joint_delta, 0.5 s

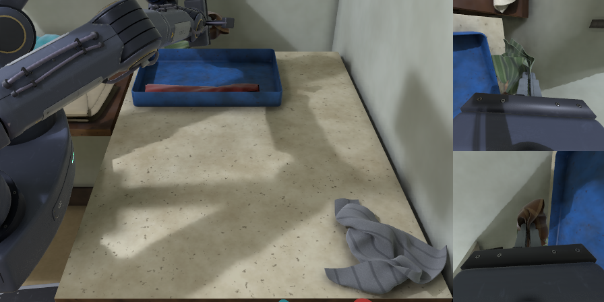R joints -41 92 33 41 -38 3 -112, 484 494 155, 30 89 -34, 5 -37 -93, 6. L joints 25 19 -12 113 -109 40 41, 383 598 158, 19 77 -61, 12 60 79, 4. Torso joints 489. Base. Camera 398 -712 611, 9 80 -59, 99 -11 0

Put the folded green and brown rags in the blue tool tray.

R512495502510500522500499 L491513508527479524547501
